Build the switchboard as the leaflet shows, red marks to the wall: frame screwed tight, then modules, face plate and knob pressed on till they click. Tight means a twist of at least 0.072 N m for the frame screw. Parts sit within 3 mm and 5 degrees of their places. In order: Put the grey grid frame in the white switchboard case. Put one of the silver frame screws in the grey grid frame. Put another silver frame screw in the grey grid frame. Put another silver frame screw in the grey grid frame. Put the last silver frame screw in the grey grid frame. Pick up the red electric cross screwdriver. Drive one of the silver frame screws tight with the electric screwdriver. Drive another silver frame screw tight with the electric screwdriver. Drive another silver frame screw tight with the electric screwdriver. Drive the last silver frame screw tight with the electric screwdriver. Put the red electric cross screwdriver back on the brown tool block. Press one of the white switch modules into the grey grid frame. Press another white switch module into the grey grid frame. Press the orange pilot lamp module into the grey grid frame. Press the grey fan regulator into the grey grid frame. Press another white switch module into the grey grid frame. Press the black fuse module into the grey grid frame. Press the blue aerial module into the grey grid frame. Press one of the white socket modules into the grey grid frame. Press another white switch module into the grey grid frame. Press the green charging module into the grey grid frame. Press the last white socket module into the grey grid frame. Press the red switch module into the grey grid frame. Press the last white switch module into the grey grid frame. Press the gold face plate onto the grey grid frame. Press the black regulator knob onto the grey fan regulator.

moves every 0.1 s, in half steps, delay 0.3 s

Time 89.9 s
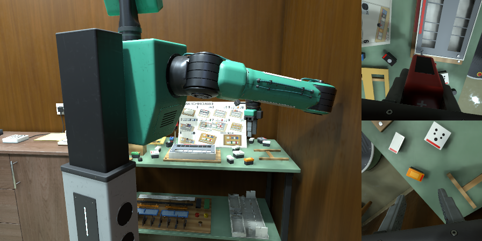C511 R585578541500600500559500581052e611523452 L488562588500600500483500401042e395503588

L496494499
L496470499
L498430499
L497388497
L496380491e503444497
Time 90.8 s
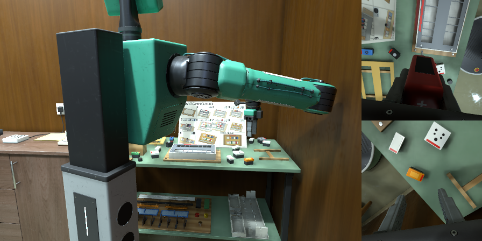C511 R585578541500600500559500581052e611523451 L487538587500600500481500402042e394491587

L411482418e425500485
L403496420498502500500e419506480
L399498429e410506474
L391500446e397510465
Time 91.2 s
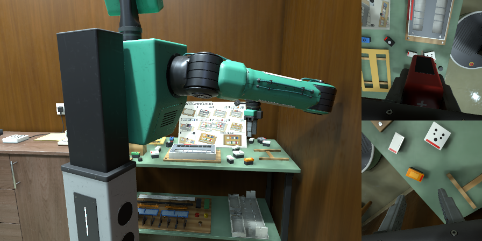C511 R585578541500600500559500581052e611523451 L473529574500600501481501402042e381487585

L385498464e389516454
L381498491e381520442
L383498519
L392500548
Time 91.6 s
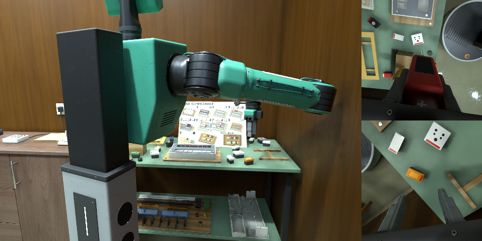C511 R585578541500600500559500581052e611523451 L451529563500600501480501402042e360489577

L401500569
L408500581500502500500
L411506583
L420532572
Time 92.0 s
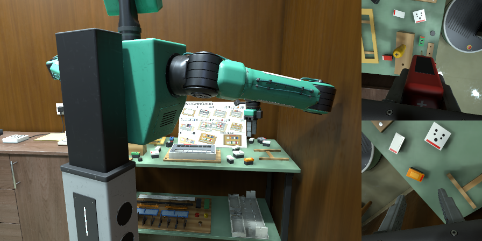C511 R585578541500600500559500581052e611523451 L428529571500600500480500402042e338495563

L436562558
L461584536
L483590516
L496574501
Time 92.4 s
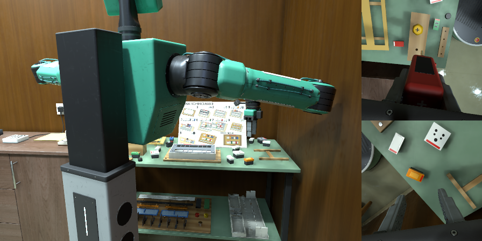C511 R585578541500600500559500581052e611523452 L411538588500600500479500402042e328499553

L499552496
L499524496
hold
L500498498
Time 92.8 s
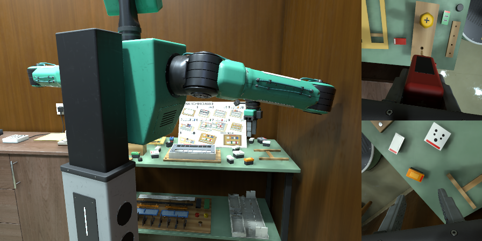C511 R585578541500600499559500581052e611523452 L410551589500600500479500402042e325502551

hold
hold
hold
L503496497
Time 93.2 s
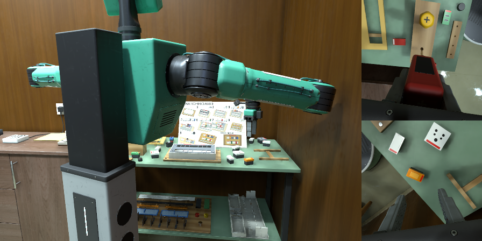C511 R585578541500600500559500581052e611523452 L410552589500600500479500402042e325503550

hold
L503496497
hold
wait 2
L499506496
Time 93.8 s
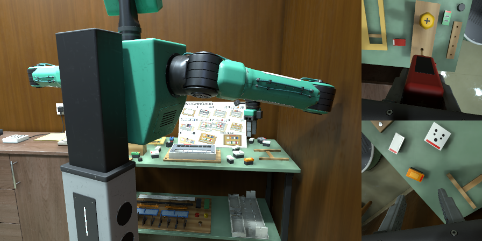C511 R585578541500600500559500581052e611523452 L411552589500600500479500402042e326503551

L497518497
L497522497
L499522496
L499524496
L500526498
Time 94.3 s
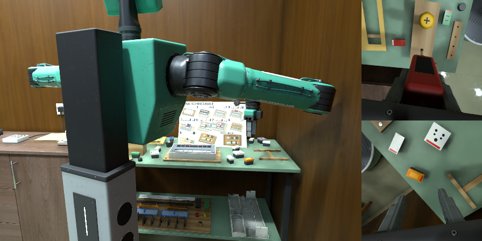C511 R585578541500600500559500581052e611523452 L411556589500600500479500402042e325503550

L500534498e504500507
L500552498e506504507
L500554498e506506507
L500540498e506506507
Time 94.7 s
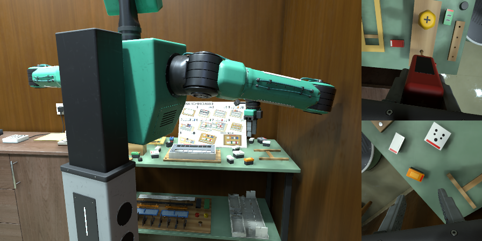C511 R585578541500600500559500581052e611523452 L411561589500600500479500402042e325504551

L499524496
L499516496
hold
hold
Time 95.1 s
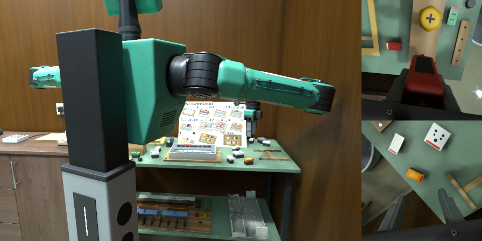C511 R585578541500600499559500581052e611523452 L411571589501600500479500402042e326505551

hold
L500498498500500502520
hold
hold
hold
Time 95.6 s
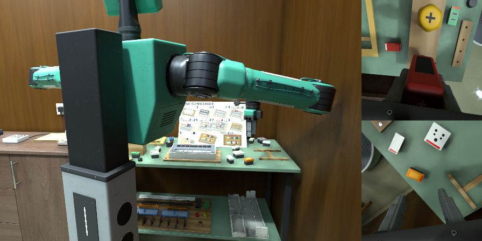C511 R585578541500600500559500581052e611523452 L411573589501600500479500402042e326505551

R498502509500502500505 L501486498
R494508526500506500500 L501466498
R490518552500510500500 L501444498
R485526575502512500500 L500428498
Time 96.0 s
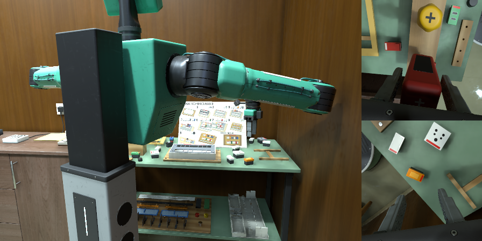C511 R585578541500600500559500581055e610523452 L410572589500600500479500402062e326505551

R481534595502516500500 L500426498
R481536603502518500500 L500436498
R480538607502520500500 L500456498
R479538610502520500500e435512608 L500478498
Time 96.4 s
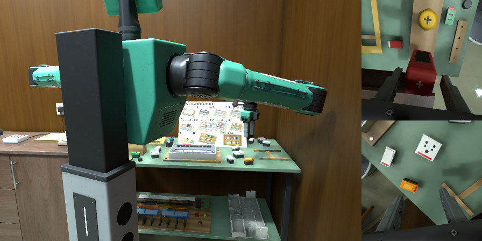C511 R583583554500600500565500576057e605527466 L411560589500600500479500402062e325503551

R481540603502518500500
R484540590501516498500
R488542564501512498500
R494540534
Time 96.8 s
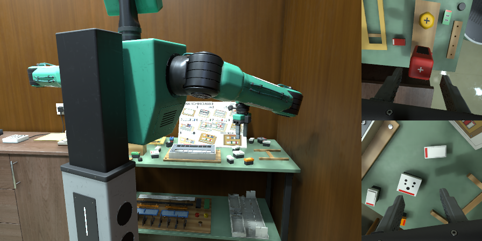C511 R579591577499600499575501566057e593530487 L411553589500600500479500402062e326502551

R500528508
R502514500
hold
R500498498
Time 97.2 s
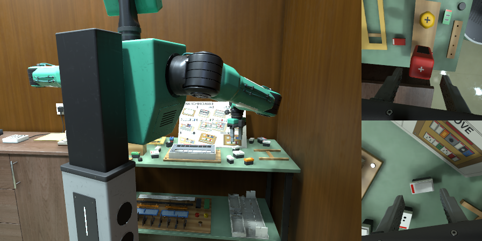C511 R577600588500600499579500561057e584534496 L410553589500600500479500402062e326502551

hold
hold
hold
R503498495
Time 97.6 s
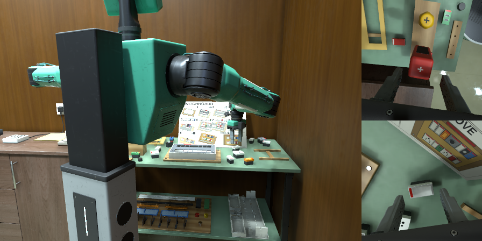C511 R577601589500600500579500561057e584534496 L410553589500600500479500402062e326502551

R505498495
hold
hold
hold
R499516496
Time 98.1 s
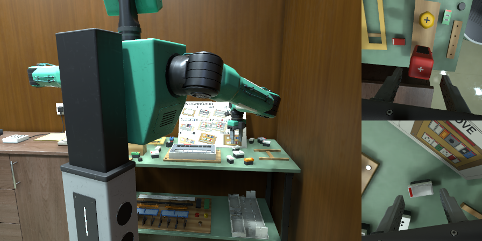C511 R577601588500600500579500561057e584534496 L410553589500600500479500402062e326502551

R499532494500502502500
R499538494
R501530496
R499516496
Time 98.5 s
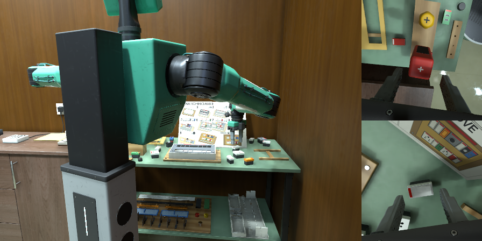C511 R577604588500600500580500561057e584536496 L410553589500600500479500402062e326502551

hold
hold
R501498498
R501498498500500500471
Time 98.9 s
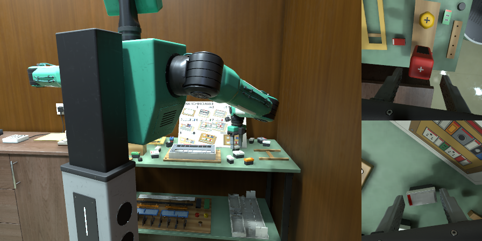C511 R577609588500600500580500560057e583538496 L410553589500600500479500402062e326502551

hold
hold
hold
R501494498
R501476498
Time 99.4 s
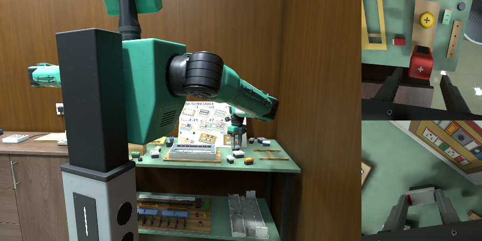C511 R577609588500600500580500560044e583538496 L410553589500600500479500402062e326502551

R499454496
R487426497500510500500e514466499
R470412495500524500500
R445428494500544500500
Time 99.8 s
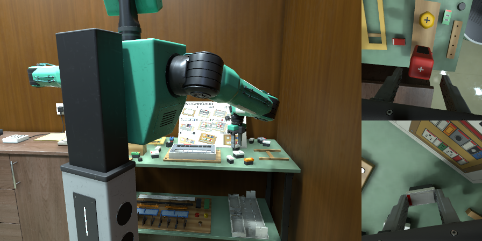C511 R577604588500600500580500560044e584536495 L411553589500600500479500402062e326502551

R426458493500560500500
R418482493498568500500
R418492493500568500500
R416498493500568500500e476514518
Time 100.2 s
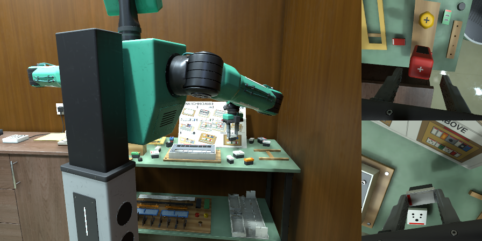C511 R566590587500600500594500535044e585532495 L410553589500600500479500402062e326502551

R416500491500568500500
R416498491500570500500
R416500491500570500500
R419498495500568502500
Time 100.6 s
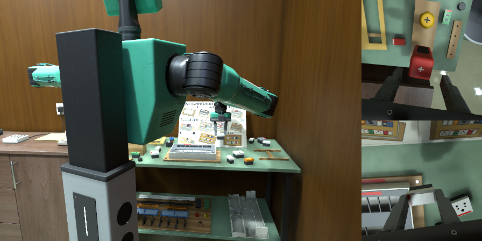C511 R549590586500600500599500486044e581535499 L410553589500600500479500402062e326502551

R418498493500568502500
R416498493500568500500e460518522
R416498493500568500500
R418498493500570500500
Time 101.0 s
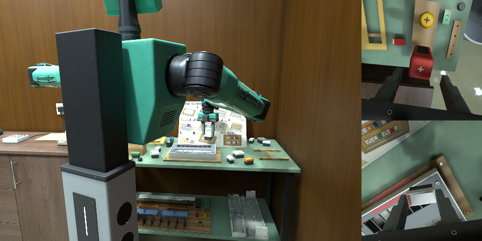C511 R531590585500600500580500440044e574540502 L410553589500600500479500402062e326502551

R416498491500570500500
R418498493502568500500
R418498493502568500500
R422498492500566500500e445518519
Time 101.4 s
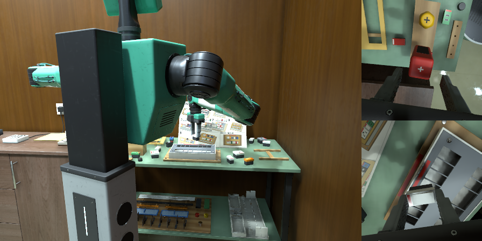C511 R514590585500600499542499409044e564545507 L410553589500600500479500402062e326502551

R430502492500558500500e449514518
R454514495502538500500
R476524495500520502500
R493518497500508502500
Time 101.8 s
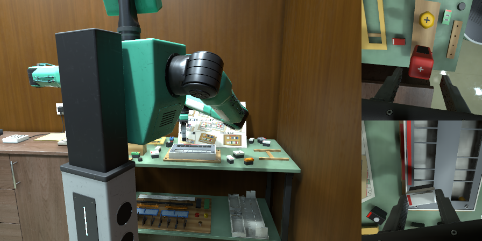C511 R497590584500600500496500400044e554549511 L410553589500600500479500402062e326502551

R500506498
hold
hold
R498498499500502500500
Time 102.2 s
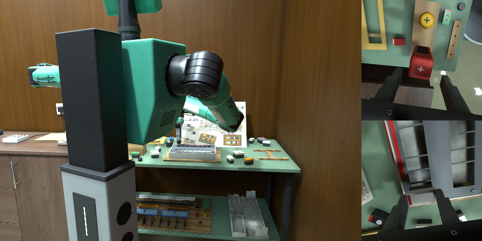C511 R494594584500600500487500401044e551551510 L411553589500600500479500402062e326502551

R496500499500504500500
R497506497
R499510496
R501516498
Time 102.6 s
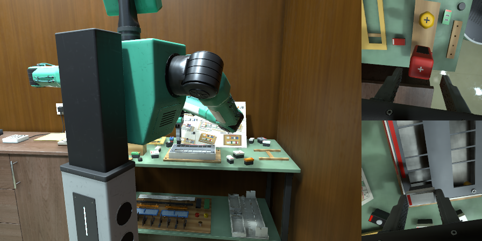C511 R494594584500600500486500401044e550552511 L410553589500600500479500402062e326502551

R501520498
R501524498
R501524498
R501526498
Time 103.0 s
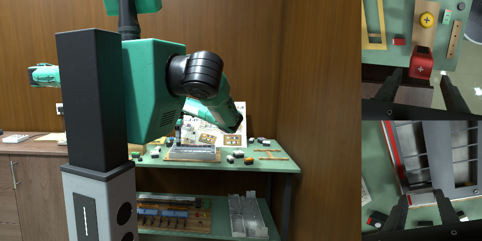C511 R494598584500600500485500401044e550553510 L410553589500600500479500402062e326502551

R501532496
R501528496
R501524498
R501510498
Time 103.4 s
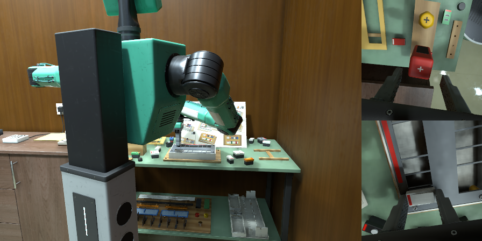C511 R494602584500600500486500401044e549555509 L410553589500600500479500402062e326502551

R501502498
R501498498
hold
hold
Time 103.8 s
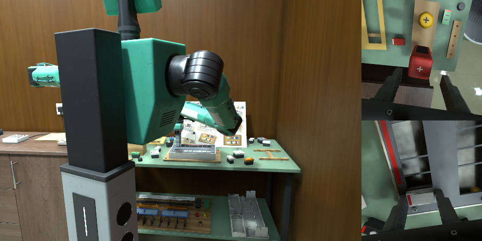C511 R494602584500600500486500401044e549555509 L410553589500600500479500402062e326502551

R501498498500500500512
hold
hold
hold
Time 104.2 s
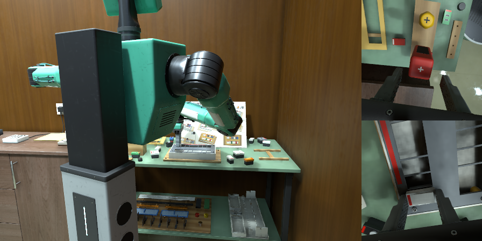C511 R494602584500600500486500401052e549555509 L410553589500600500479500402062e326502551

R501494496
R503476493
R509458488500498500500e515482505
R534460461500492500500e548490485
R561476428500486500500e576504457
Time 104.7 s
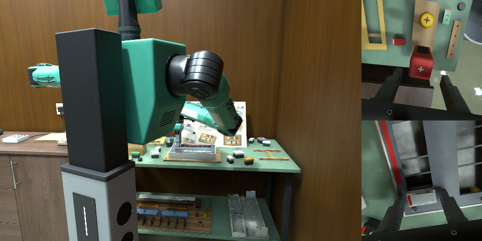C511 R494602583500600500486500401056e549555509 L410553589500600500479500402062e326502551

R583490406500482500500e595514432
R589496399498480500500e597512422
R589502397498480500500e593508414
R587500397498480500500e589502409
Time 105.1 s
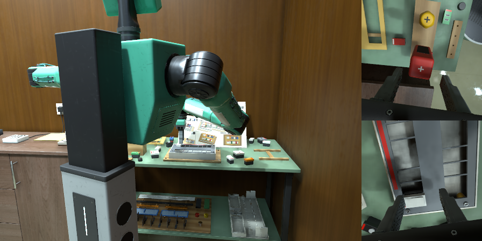C511 R502595574500600501492501400056e564555501 L410553589500600500479500402062e326502551

R585500400498480500500e585496406
R587500399498480500500e581488401
R589500397498480500500e580482393
R589500397500480500500e572476388
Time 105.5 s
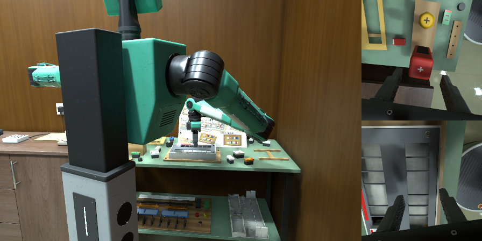C511 R520595553500600500507500400056e583556482 L410553589500600500479500402062e326502551

R584500404500482500500e561472391
R576500412498482500500e553466395
R558498433498486500500
R540500452498492500500
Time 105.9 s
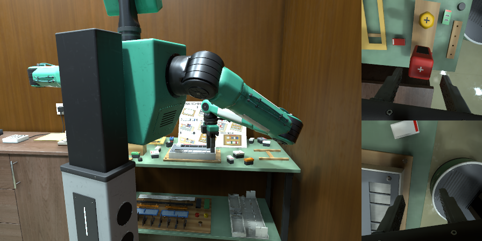C511 R538595532500600501521501402056e598551458 L411553589500600500479500402062e326503551

R519500475500496500500
hold
hold
hold
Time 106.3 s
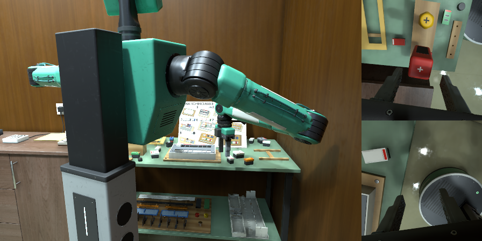C511 R549595520500600500529500404056e604546445 L411553589500600500479500402062e326502551

hold
hold
hold
hold
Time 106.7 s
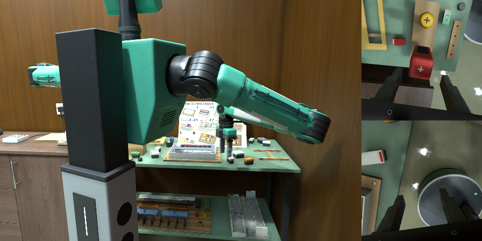C511 R549595520500600500530500404056e604546445 L411553589500600500479500402062e326502551

R500500500 B501501504
B504502514
B509504528
B514507543
B518510555
B521511565
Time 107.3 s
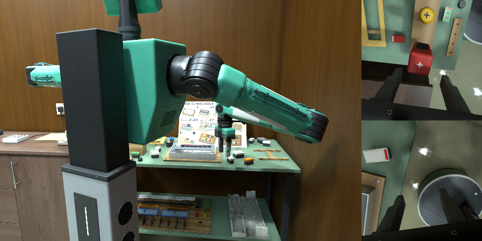C511 R546595525500600501533501406056e604546453 L405553588499600500483500401062e322502548

B523512572
B523513576
B523513574
B522513572
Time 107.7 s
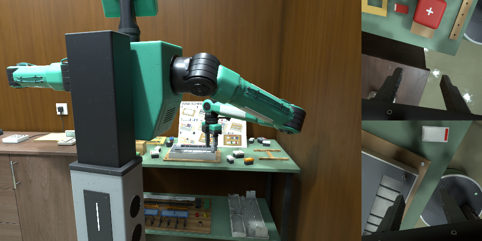C511 R527596554500600500552500415056e599546490 L375553587500600500504500400062e305502532

B520511564
B517509555
R503498496500500500500 B513507542
B509505528
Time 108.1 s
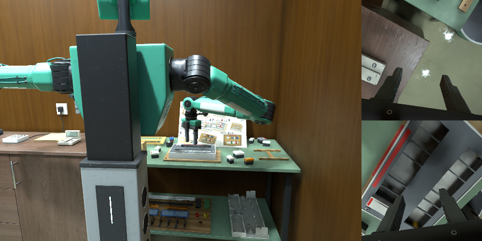C511 R505596575500600500566500425056e586546529 L350553580500600500522500402062e289502511

R503498497
hold
hold
hold
